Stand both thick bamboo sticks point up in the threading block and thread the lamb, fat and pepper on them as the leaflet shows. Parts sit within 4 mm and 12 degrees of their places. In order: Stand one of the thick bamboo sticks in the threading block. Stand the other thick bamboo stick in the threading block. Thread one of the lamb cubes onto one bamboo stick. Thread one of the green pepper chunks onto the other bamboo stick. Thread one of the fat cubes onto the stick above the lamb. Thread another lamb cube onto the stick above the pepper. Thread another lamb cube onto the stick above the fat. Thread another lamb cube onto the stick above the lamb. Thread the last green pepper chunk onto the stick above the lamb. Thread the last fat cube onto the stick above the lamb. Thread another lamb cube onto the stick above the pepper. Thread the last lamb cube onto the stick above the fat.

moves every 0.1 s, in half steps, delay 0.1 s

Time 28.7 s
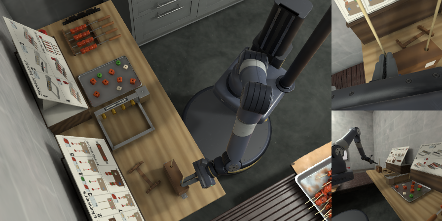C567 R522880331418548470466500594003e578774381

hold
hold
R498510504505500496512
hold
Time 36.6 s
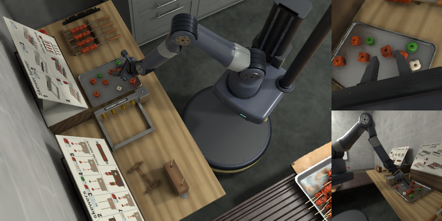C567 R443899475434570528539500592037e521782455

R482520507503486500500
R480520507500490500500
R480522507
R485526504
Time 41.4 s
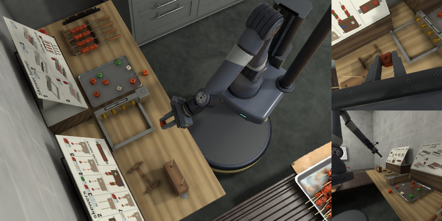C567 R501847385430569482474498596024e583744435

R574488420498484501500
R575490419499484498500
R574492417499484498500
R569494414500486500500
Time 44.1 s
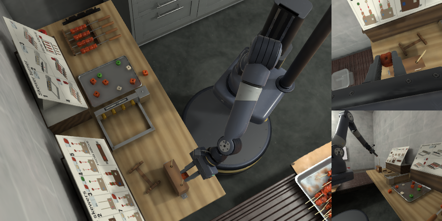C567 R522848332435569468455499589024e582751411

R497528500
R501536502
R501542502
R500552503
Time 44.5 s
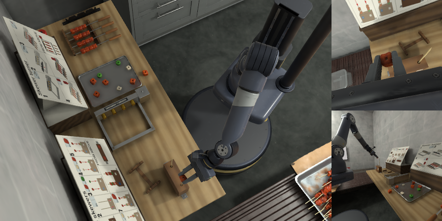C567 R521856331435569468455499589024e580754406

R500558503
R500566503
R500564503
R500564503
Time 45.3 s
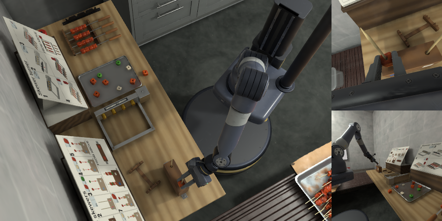C567 R521881331435569468455499589024e574766390

R500518503
R500508503
hold
hold
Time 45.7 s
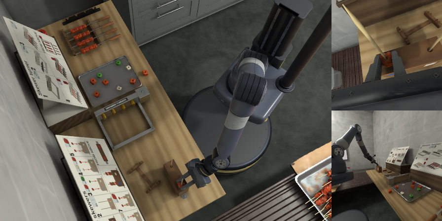C567 R521885331435569468455499589024e573769387

R501500502500500500513
hold
hold
hold
R504492505
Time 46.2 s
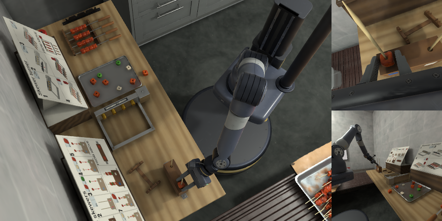C567 R521885331435569468455499589037e573769387

R513480510
R529464520
R544448528
R540440542
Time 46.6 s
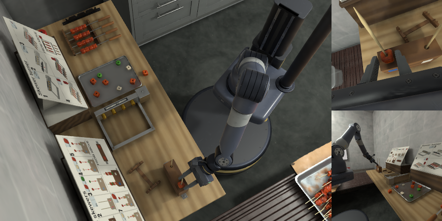C567 R524881333435569468455499589037e576766390

R520440559500502500500
R492452575500508500500
R466464584500512500500
R447474589502514499500
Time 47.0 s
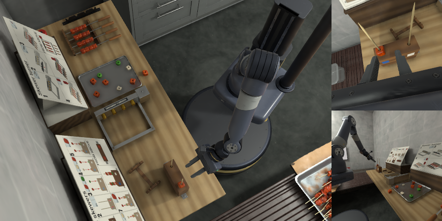C567 R530870342434569468456499590037e581756403

R440480590502518499500
R440484590500522500500
R440484590500524500500
R439486593500526500500
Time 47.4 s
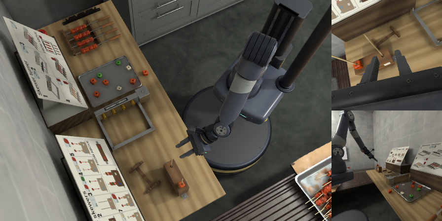C567 R519865361432569477467499594037e578751415

R441490591500524500500
R442492590500524500500
R441494594500526500500
R442496596501526502500
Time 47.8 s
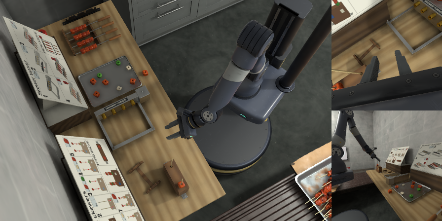C567 R505862383429569490486499599037e575749423

R442500596501524502500
R446504595500524500500
R446506595500524500500
R447508596501524502500
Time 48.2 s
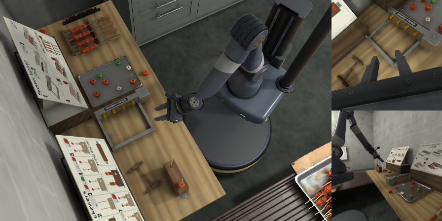C567 R494862404428570503504499600037e570748428

R447510596501524502500
R449514595500524500500
R451516594500524500500
R452520595500524500500
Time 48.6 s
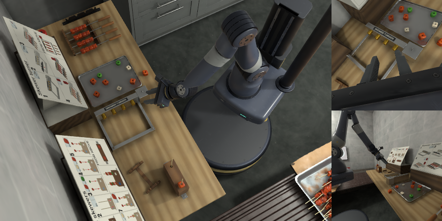C567 R483864425430570516522500598037e563750433

R453522597500524500500
R456524594501524502500
R456526597503526500500
R458528593500524500500
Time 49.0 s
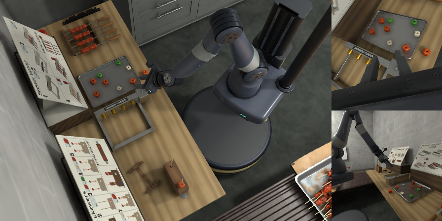C567 R473869446434570528539500592037e552754438

R459530592500522500500
R459532592500522500500
R457538588500520500500
R456548578501514502500
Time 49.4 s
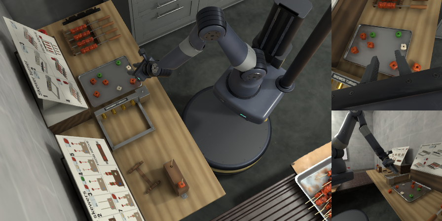C567 R466875464439570538552499585037e541761445

R456558568501510502500
R457566557
R461566541500502500500
R472556523
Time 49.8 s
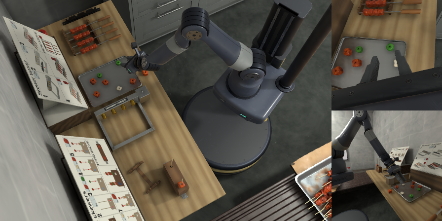C567 R455888482443570544561499579037e528773453

R482538513
R491520505
hold
hold
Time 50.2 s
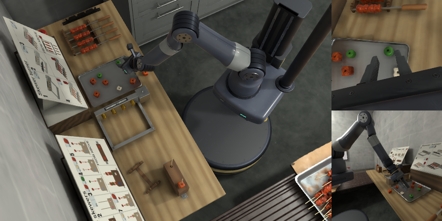C567 R451898486444570544561500579037e522781456

hold
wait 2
R503498497
hold
hold
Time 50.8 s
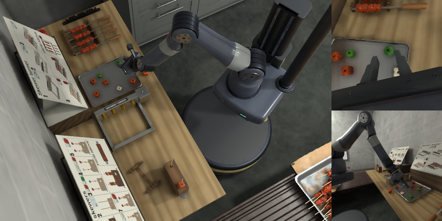C567 R451898486443570544561500579037e522781456

hold
R495506504
R491514511
R484524518502502499500
R478528521
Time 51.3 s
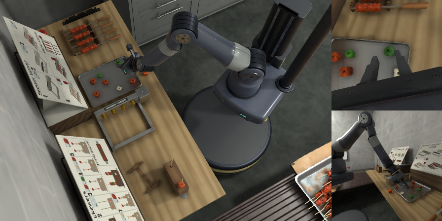C567 R450899486443570544561500579037e521782457

R481526518
R486518514
R489514509
R490510506
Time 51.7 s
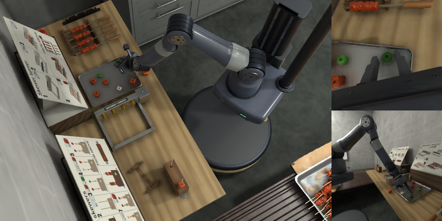C567 R446905491444570545562499579037e517789459

hold
hold
hold
R503498500500500500493
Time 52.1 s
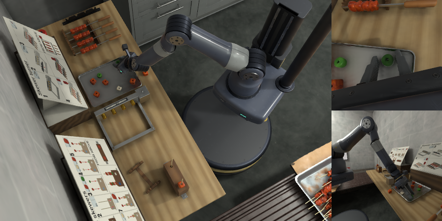C567 R444906492444570545562499579037e516790460

hold
R500498500500500500493
hold
R502500499500500500493
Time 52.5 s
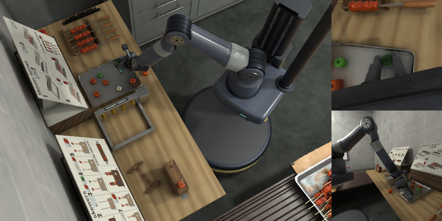C567 R444906492444570545562499579025e516790460

hold
hold
hold
R501490502501500502493
R503474500501500502504
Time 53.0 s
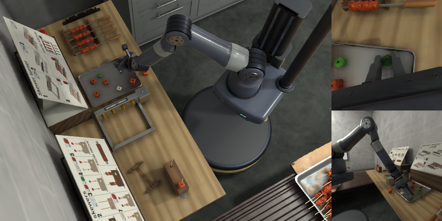C567 R444906491444570545562499579022e516790460

R505448496500498500500
R507420489
R514408476500496500500
R522410458500492500500
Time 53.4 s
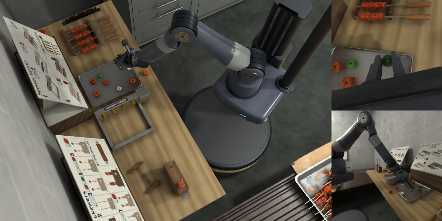C567 R445893490444570544561499579022e521782458

R532420442500488500500
R540430430500484500500
R544440419500478500500
R544450416499476498500
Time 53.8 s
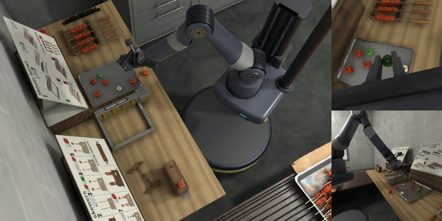C567 R451878479440570539554499584022e534767452

R547454413499474498500
R550454411500474500500
R552456412500474500500
R553460414500474500500
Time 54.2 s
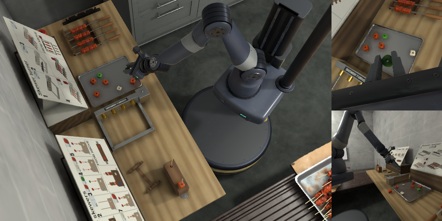C567 R462866457433570526535498594022e547757446

R553462414500472500500
R553464411499472498500
R556466411499474498500
R558468410498474501500
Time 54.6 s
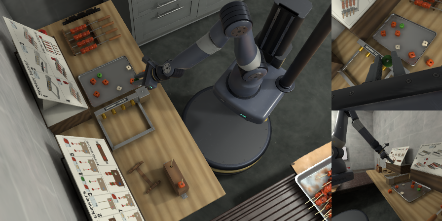C567 R473858438430570512516498599022e561750441

R559468409498472501500
R559472412499472498500
R562474412499472498500
R563478413500474500500
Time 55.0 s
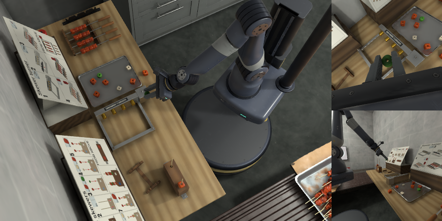C567 R484852421428570500498499600022e575745440

R565480412500474500500
R566482411499472498500
R566484414499472498500
R567486412500474500500
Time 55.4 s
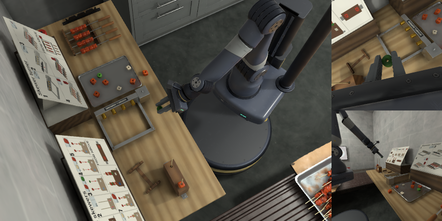C567 R499847400430570484476498597022e586744441

R567488412500474500500
R566490414499476498500
R565494412499478498500
R558498407499482498500
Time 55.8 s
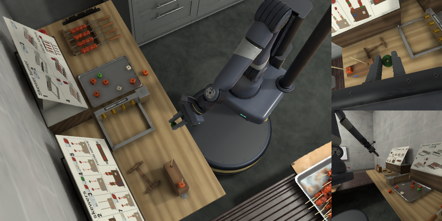C567 R513845381434570472459498591022e590743442

R544504409499488498500
R529508410500494500500
R515510427
R506508454
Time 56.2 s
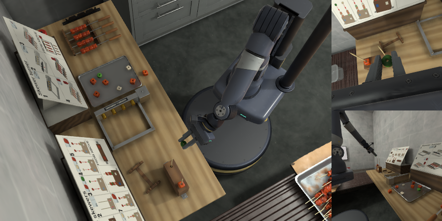C567 R521846363436570467453498588022e588744434

R501504476
hold
R500500500
hold
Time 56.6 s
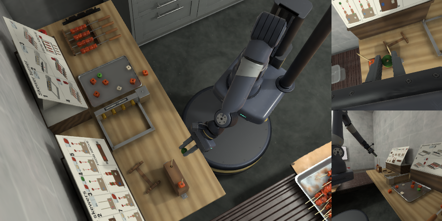C567 R522847356436570467452498588022e586745429

hold
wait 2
R497500505
hold
hold
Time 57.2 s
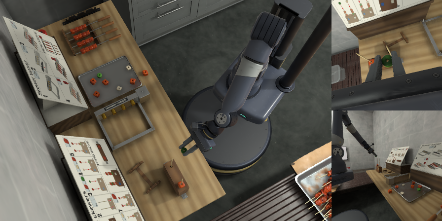C567 R521847357436570467452498588022e586745429

hold
R486498493
R472498485
R461498478499500498500
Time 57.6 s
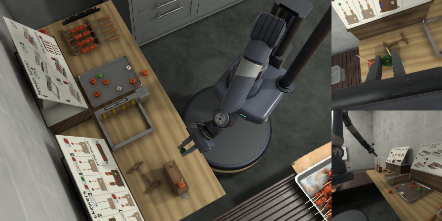C567 R519847356436570467452498588022e585745428

R455500478
R462508480
R474518485
R488524495
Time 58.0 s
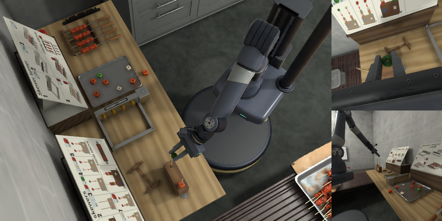C567 R511848351437570467452499588022e580747423

R496528501
R500534503
R501542502
R500552500
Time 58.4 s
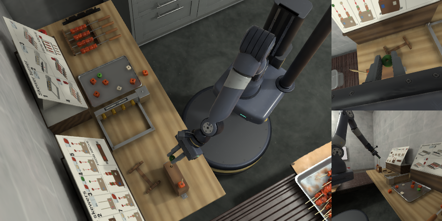C567 R510854351437570467452499588022e577750418

R501560502
R501566502
R501564502
R500564503
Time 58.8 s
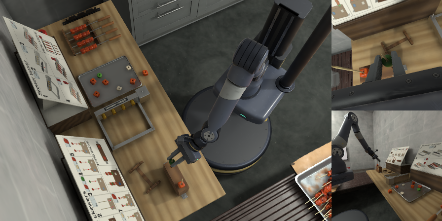C567 R510867351437570467452499588022e572755410

R500564503
R500554500
R500542500
R501528502
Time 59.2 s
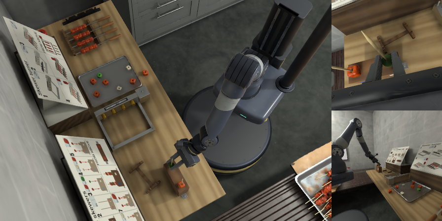C567 R510881350437570466452499588022e566762400

R500518503
R500510503
hold
hold
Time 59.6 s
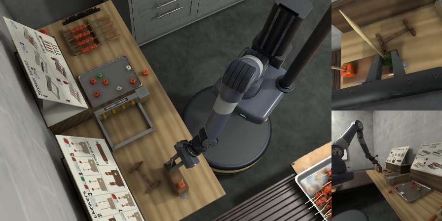C567 R510885351437570466452499588022e564765397

R501500502500500500515
hold
hold
hold
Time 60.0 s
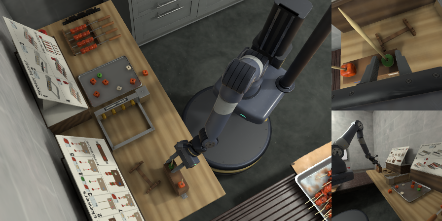C567 R510885351437570466452499588037e564765397

R500496503
R509486508
R523472515
R539452525
R548438538
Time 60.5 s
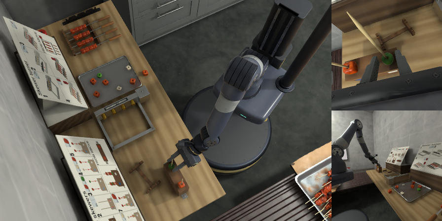C567 R513882352437570466452499588037e566763399

R529438557500504500500
R505444574500508497493
R475458586500512497500
R455468593502516499500
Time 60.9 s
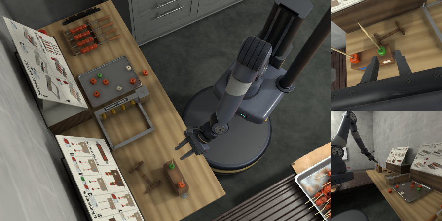C567 R519871361436570467454499589037e575752413

R445478596502518499500
R442482596500522497500
R442486598500524497500
R444490599502524499500
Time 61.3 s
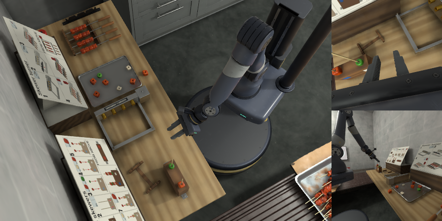C567 R509864383434571477467500594030e575748426

R446494597502524499500
R446498600500524497500
R445502603499524498500
R449506601502522499500
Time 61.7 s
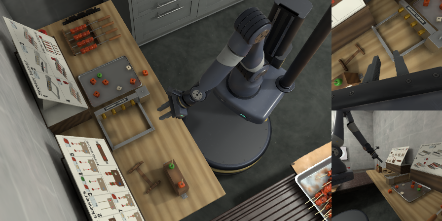C567 R498862405432573488484500599030e573747434

R450510602502524499500
R453512602502524499500
R454518604502524499500
R455522603502524499500
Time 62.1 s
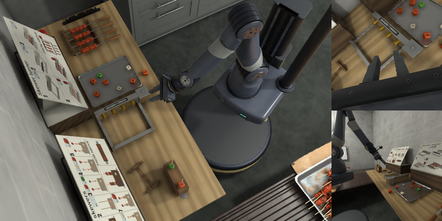C567 R489864424432573498498501600030e568748439

R457526601502524499500
R458526600502522499500
R460530602500524497500
R463534602500524497500
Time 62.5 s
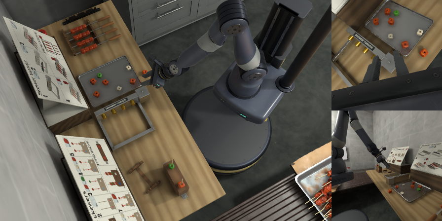C567 R479869448434575511517500599030e558751445

R463540599502522499500
R464546590502518499500
R459558582502516499500
R457568567500512500500
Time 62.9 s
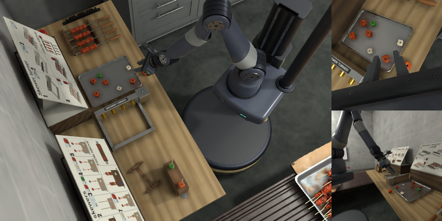C567 R471878470438576521532500595030e546758453

R456572547
R461566528
R470552514
R482534507
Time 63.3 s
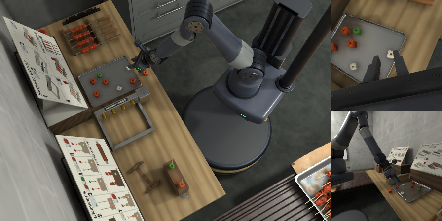C567 R463891480440576524537500593030e531770460

R493514501
hold
hold
hold
